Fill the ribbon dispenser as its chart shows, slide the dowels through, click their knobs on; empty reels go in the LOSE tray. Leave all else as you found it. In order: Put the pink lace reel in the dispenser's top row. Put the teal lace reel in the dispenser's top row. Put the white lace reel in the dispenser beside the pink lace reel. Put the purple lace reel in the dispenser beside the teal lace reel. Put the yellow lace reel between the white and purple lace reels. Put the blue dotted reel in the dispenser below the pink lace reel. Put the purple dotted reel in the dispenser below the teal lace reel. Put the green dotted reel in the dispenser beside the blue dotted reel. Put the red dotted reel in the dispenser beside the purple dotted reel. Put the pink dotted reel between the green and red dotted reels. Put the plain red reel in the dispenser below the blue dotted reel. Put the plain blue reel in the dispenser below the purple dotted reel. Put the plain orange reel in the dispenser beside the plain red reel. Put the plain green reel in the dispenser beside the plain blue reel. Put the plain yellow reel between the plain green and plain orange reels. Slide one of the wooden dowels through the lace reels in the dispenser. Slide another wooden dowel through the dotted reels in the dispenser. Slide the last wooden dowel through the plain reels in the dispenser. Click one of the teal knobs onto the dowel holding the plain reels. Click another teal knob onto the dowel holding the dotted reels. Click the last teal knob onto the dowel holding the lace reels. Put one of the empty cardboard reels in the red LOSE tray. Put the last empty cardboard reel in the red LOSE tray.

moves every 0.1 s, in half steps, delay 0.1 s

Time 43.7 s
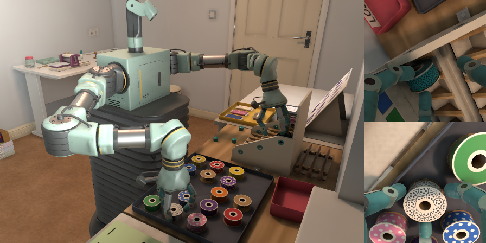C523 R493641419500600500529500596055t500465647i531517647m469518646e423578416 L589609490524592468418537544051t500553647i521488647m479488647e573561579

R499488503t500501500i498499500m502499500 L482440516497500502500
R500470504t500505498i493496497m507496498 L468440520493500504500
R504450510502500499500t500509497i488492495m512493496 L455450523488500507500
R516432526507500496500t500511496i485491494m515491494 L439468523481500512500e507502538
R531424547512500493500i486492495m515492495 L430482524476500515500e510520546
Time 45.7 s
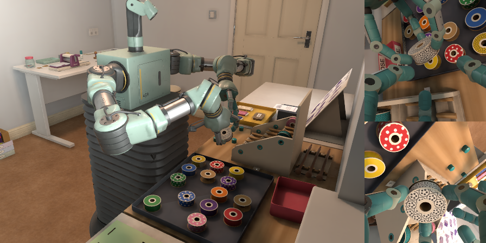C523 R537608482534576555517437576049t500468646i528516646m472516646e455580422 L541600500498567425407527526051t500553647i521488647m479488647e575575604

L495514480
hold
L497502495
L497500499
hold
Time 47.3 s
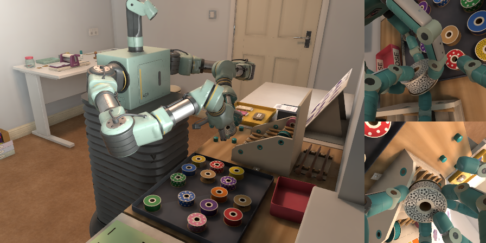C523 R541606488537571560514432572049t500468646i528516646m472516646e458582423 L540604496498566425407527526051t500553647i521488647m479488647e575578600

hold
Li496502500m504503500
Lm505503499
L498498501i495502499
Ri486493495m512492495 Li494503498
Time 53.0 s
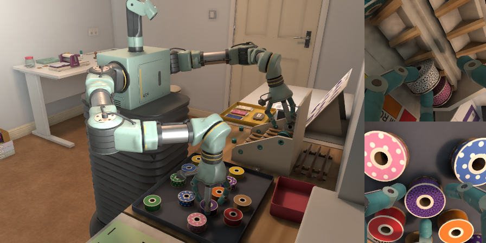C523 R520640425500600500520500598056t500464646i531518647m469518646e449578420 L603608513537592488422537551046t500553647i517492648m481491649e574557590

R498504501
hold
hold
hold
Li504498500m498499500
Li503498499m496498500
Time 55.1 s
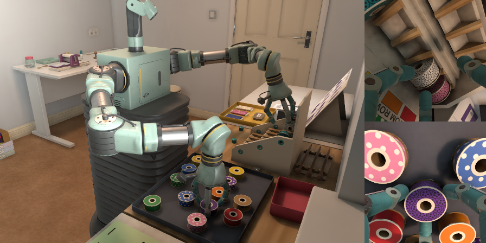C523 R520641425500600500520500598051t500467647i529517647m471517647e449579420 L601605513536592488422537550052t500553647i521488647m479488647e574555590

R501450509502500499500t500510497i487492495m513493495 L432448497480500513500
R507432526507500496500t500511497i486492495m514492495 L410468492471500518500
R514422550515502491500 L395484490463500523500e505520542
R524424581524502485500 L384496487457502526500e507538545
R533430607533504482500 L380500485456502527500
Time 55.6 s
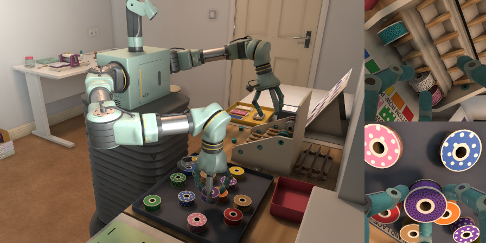C523 R521632428502600503521496598049t500468646i528516646m472516646e449574420 L588598511529592475419537545052t500553647i521488647m479488647e574551596

R539438624540504477500 L377500484456502527500
R542442632544506475500 L377502484456502527500
R542446636544506475500 L377504484456502527500
R543446638544506475500 L377504484456502527500
R543446638545504474500 L381504482456502527500
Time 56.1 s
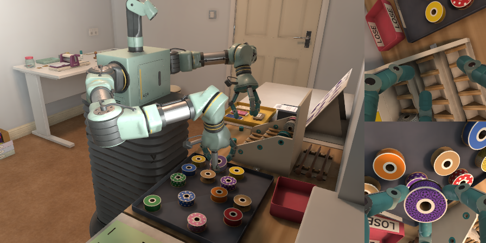C523 R530618455518593530521466592048t500468646i528516646m472516646e451573420 L561598506511583445412534533052t500553647i521488647m479488647e575560604

R543446638545504474500 L387506481457502526500
R542448632544504475500 L404510477464502522500
R537452621540504477500 L423516475473502517500
R529462597532504483500 L451520469483502511500
R519472568523504488500 L471524468
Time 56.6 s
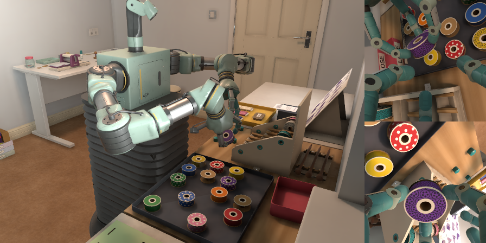C523 R539608482533577555516438577048t500468646i528516646m472516646e456579422 L542600501499568426408527527052t500553647i521488647m479488647e575572605

R511484540514502492500 L488520472
L493516481498500501500
L495508489
hold
hold
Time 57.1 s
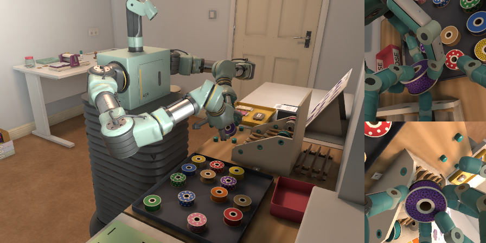C523 R541606488537571560514432572048t500468646i528516646m472516646e458583424 L540604496497566425407526526052t500553647i521488647m479488647e575578600

L498498501
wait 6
Li497501501m503501501
L498498501
Lm503502501
Li496503500m504502500
Li495503499m504502500
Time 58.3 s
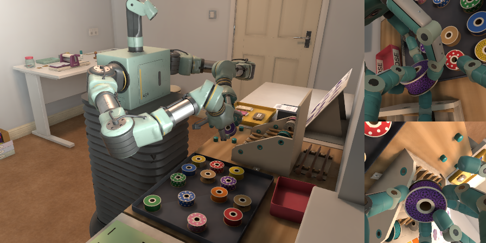C523 R541606488537571560514432572048t500468646i528516646m472516646e458583424 L540604496498566425407527526048t500553647i519490648m481489648e575578600

Li495503499m505502499
Li493503498m506502499
Li492503497m507503497
Li492502497m508502497
Li491501497
Lm509501497
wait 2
Rt500505498i493496498m506496498
Rt500501500i499500500m501500500
Rt500499500i501501500m499501500
Rt500498500i502502500m498501500
Rt500498500m498501500
hold
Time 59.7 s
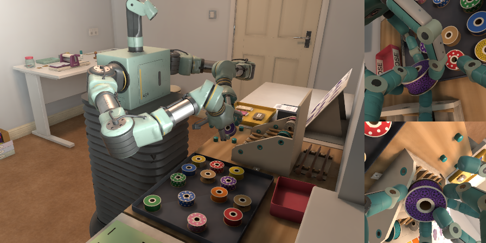C523 R541606488538571560514432572053t500466647i530517647m471517646e458583424 L540604496497566425407526526046t500553647i518490648m482490648e575578600

R496494498
R490486492t500499500
R484476482498500501500m499500500 L502498503
R474468474497500502500 L508498505502500499500
R467474473491500505500 L529496508509500495500
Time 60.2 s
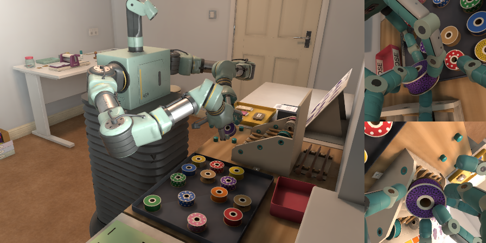C523 R540605488538571560514432572055t500464647i531518646m470518646e457582423 L540604496497566425407526526046t500553647i518491648m482490648e575578600

R461488482485500509500 L555490509519500488500
R457512496474500516500 L590480508529500482500
R457536510468500520500 L617470507539500476500
R458552519463500523500 L638460506548500471500e500414465
R458560524461500524500 L648456507550500467500e496414451
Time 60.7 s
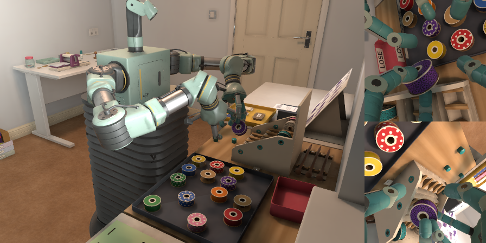C523 R533604484532580551518442579056t500464647i531518646m469518646e454575421 L552603497503575434409530530046t500553647i518491648m482490648e575570601

R456564525459500525500 L649456504551500468500
R456566527459500525500 L644460505549500469500
R456566527459500525500 L627474504544500473500
R456564527459500525500 L603492500535500476500
R459562528461500524500 L575514496523500484500
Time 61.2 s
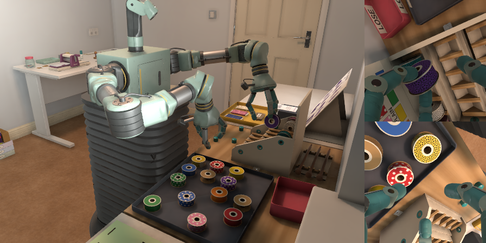C523 R524618488517595527526469592056t500464647i531518646m469518646e463569425 L582596499520590462417536542046t500553647i518491648m482490648e574554591

R460560527463500523500 L550530493
R467552523468500520500 L529538494
R473538517476500515500 L516532495
R482522509485500509500 L507522496
R489510505
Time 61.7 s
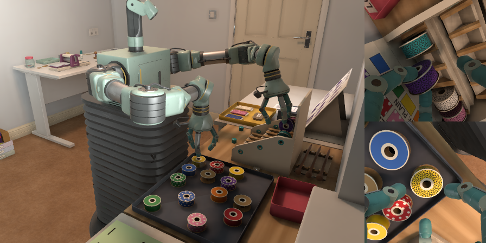C523 R517630492502600504529496596056t500464647i531518646m469518646e476564432 L593601498526592472419537546046t500553647i518491648m482490648e574556585

hold
hold
hold
hold
R498504501 L498500501
R498510501 L498504501
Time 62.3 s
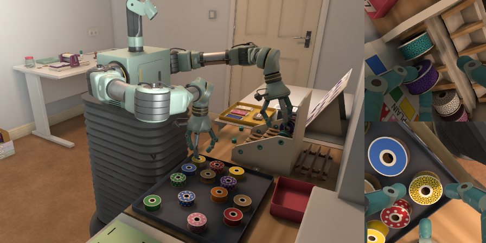C523 R515631492500600500529500596056t500464647i531518646m469518646e478563434 L593603498527592472419537546046t500553647i518491648m482490648e574557584

R497522502 L498512501
R498530501 L498518501500498500500
R498538501 L498522501
R498538501 L498522501
R497532502 L498518501
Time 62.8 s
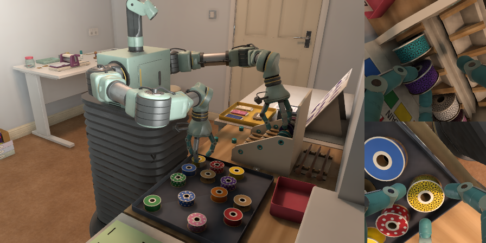C523 R515637492500600500529500596056t500464647i531518646m469518646e478567434 L594606498527592472419537545046t500553647i518491648m482490648e574558584

R498522501 L498514501
R498512501
R498506501
hold
hold
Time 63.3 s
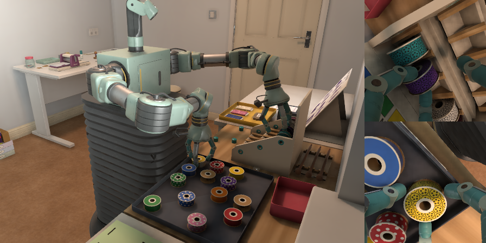C523 R515641493500600500529500596056t500464647i531518646m469518646e478571434 L594609498527592472419537545046t500553647i518491648m482490648e574560584

Ri501500500
hold
Li502499500m498499500
Li504498500m496498500
Ri502501501
hold
Li500499500m500499500
Lm501500500
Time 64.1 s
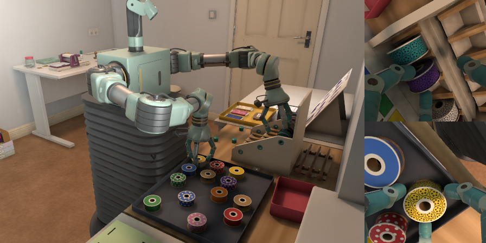C523 R515641493500600500529500596056t500464647i531518646m469518646e478571434 L594609498527592472419537545051t500553647i521489648m479488648e574560584

Li499500499m501500499
Ri503501501 Li500500499
Lm500500499
Ri503501500
hold
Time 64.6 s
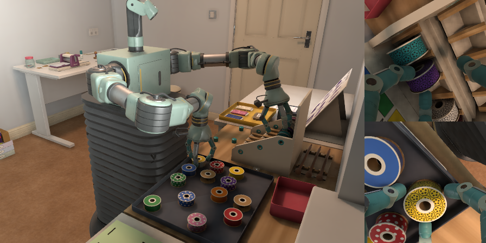C523 R515641493500600500529500596056t500464647i531518647m469518646e478571434 L594609498527592472419537545050t500553647i521488647m480488647e574560584

hold
Rt500505500i497498500m504498500 L497486502
Ri496498500 L493474504m499499500
R498494501t500505500i496498500 L485454509498500501500
R498488501t500502500i498499500m501499500 L471442513495500503500
R500470500t500506498i493495498m507496498 L446440515486500508500
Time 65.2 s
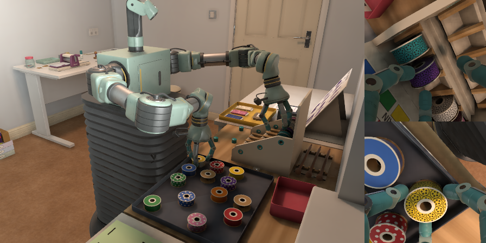C523 R515641493500600500529500596051t500467647i529517647m471517646e478571434 L593606498526592472419537545051t500553647i521488647m479488647e574558585

R503450501503500498500t500510496i488492495m513492495e494478494 L418450516478500514500
R514426496512500493500t500511496i486491495m514491495 L389470515466500521500
R526412493524500485500 L366488515457500526500
R546408488537500477500i487492495 L351500514452500529500
R563410484549500469500 L346504513451502531500e505570561
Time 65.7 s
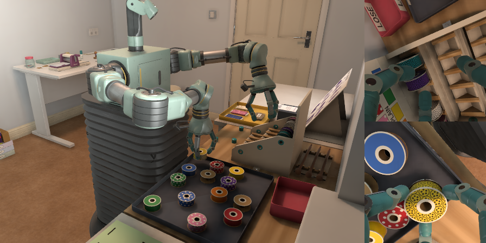C523 R517631492503600505529494596048t500468646i528516646m472516646e476566432 L577598500518588457415536538052t500553647i521488647m478487647e575556595

R573414481560500463500 L346504510452502532500
R578418478563500461500 L354508508455502530500
R577422476562500459500 L378512500462502526500
R572428479557502463500 L403516492469502519500
R556442484547502469500 L439520481480502513500
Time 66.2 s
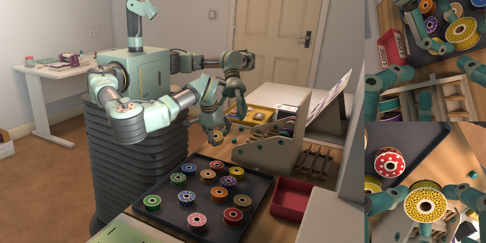C523 R532614490525587542522453585048t500468646i528516646m472516646e462575424 L548599501502572431409529528052t500553647i521488647m478487647e575569604

R542458488533502477500 L465524474
R522474494519500486500 L484522477
R511486498 L493516481
R503494501
L497502495
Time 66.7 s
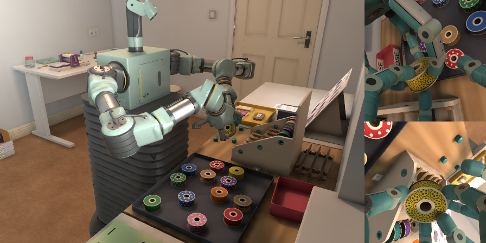C523 R541606488537571560514432572048t500468646i528516646m472516646e458583424 L540603497497566425407527526052t500553647i521488647m478487647e575577601

L497500499
hold
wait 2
Li497502501m503502501
hold
Li496502500m503502500
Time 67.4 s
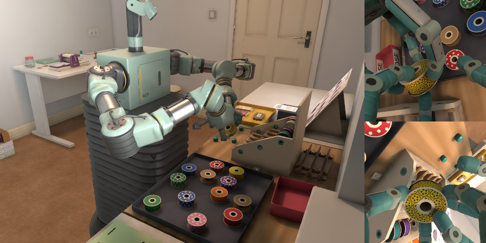C523 R541606488537571560514432572048t500468646i528516646m472516646e458583424 L540604496497566425407527526051t500553647i520488648m479488647e575578600

Li494503498m505503499
Li493503498m505503499
Lm505502499
Lm506502498
Lm507502498
Lm508502497
Lm509501497
Ri486494496
hold
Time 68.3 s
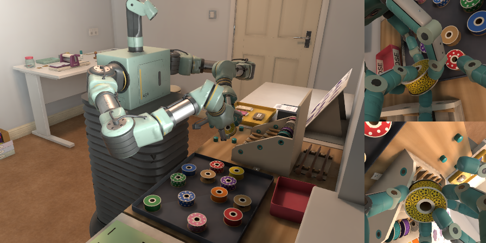C523 R541606488537571560514432572048t500468646i528516646m472516646e458583424 L540604496497566425407527526046t500553647i518491648m482490648e575578600

hold
Rt500505499i493496498m507496498
Rt500499500i500499500m501500500
Rt500498500i501501500m499501500
Rt500498500i502502500m497501500
hold
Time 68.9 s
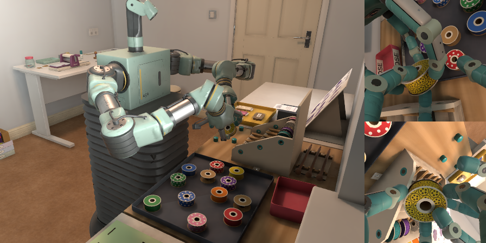C523 R541606488537571560514432572052t500466647i530517647m472517646e458583424 L540604496497566425407527526046t500553647i518491648m482490648e575578600

Rt500499500
R496494498
R491486494
R483476480498500501500 L502498503
R473468465497500502500 L509500506503500498500
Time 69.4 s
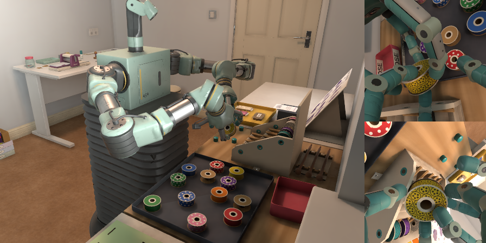C523 R541605488537571560514432572055t500465647i531518647m469518646e458583424 L540604496497566425407527526046t500553647i519491648m483490648e575578600

R462472446491500505500t500499500 L531496512510500494500
R451488432485500509500 L562490516520500487500
R442512421476500515500 L597480520534498479500
R436536415468500520500m499501500 L628470524546498472500
R431552411463500523500 L651460527554500466500
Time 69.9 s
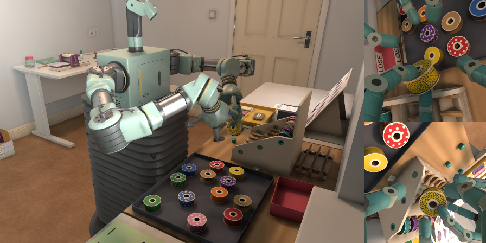C523 R533603477534576555517438577056t500464647i531518647m469518646e450577420 L548604498501572431409529529046t500553647i519492648m483490648e575572602

R430560409461500524500 L661456528558500464500
R429564408459500525500 L661456528558500464500
R429564408459500525500 L657460525558500464500
R429564408459500525500 L640472521551500468500
R429564408459500525500 L615492516541500475500
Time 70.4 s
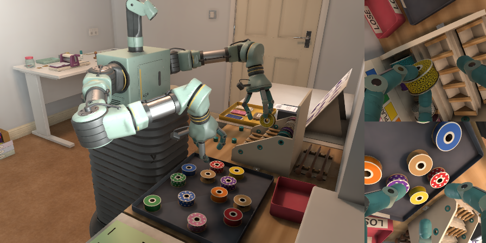C523 R521614460522591535524460588057t500464647i531518647m468518646e442573418 L576598503519589459416536540046t500553647i519492648m483490648e574554595

R431564411460500527500 L582514508526500481500
R434560416461500524500 L552532501
R445552430468500520500 L531538497
R458538448476500515500 L517532497
R473524467485500509500 L508520497
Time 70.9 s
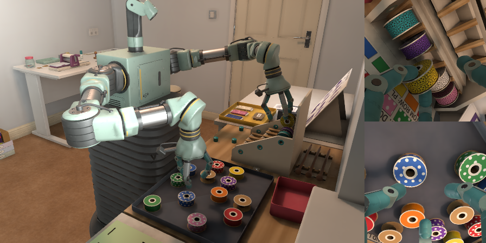C523 R506628440505600507528492596057t500464647i531518647m468518646e436573417 L597600506531593480421537549046t500553647i519492648m483490648e573552588

R485510483
R491504494495500503500
hold
L499498503
hold
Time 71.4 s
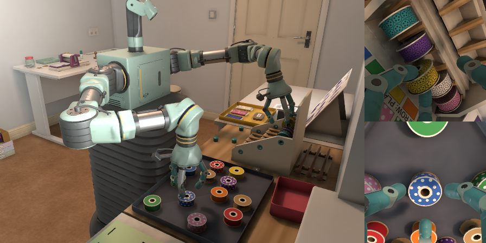C523 R502632435500600500529500596057t500464647i531518647m468518646e434573417 L598603505532593480421538549046t500553647i519492648m483490648e574554587

hold
hold
R499496503
R500496504
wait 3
R501502502 L499500503
R501508502 L499504503502500499500
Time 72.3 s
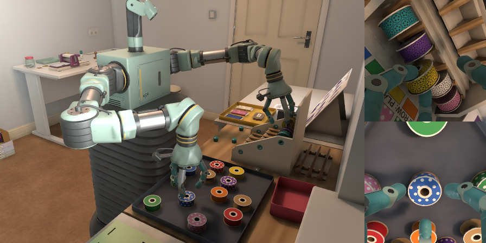C523 R503631435500600500529500596057t500464647i531518647m468518646e435573417 L598603505532593480421538549046t500553647i519492648m483490648e574554587

R499518503 L499512503
R499528503 L499518503502502499500
R499536503 L499522503502504499500
R501538502 L499524503
R499532503 L499520503
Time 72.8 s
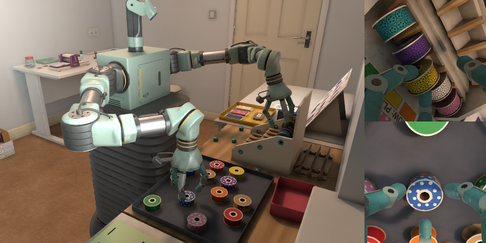C523 R503636435500600500529500596057t500464647i531518647m468518646e435575417 L598606505532593481422538550046t500553647i519492648m483490648e574556587

R499522503 L498514504500502500500
R499512503
hold
L499500503
hold
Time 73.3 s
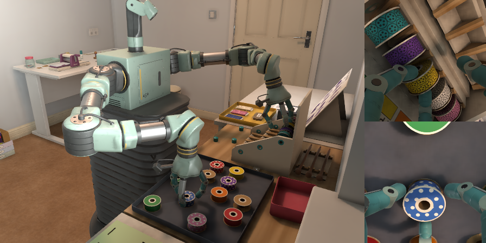C523 R503641435500600500529500596057t500464647i531518647m468518646e435578417 L598609505532593480423537551046t500553647i519492648m483490648e574558587

R498498501
hold
hold
hold
Li503498500m497498500
Li504498500
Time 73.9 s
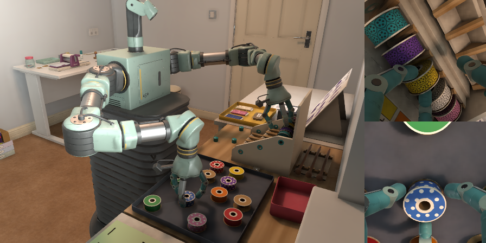C523 R503641435500600500529500596057t500464647i531518647m468518646e435579417 L598609506532593480423537551046t500553647i519492648m483490648e574558588

hold
Lm497498500
Li499500500m499499500
Li498501500
Li498500500
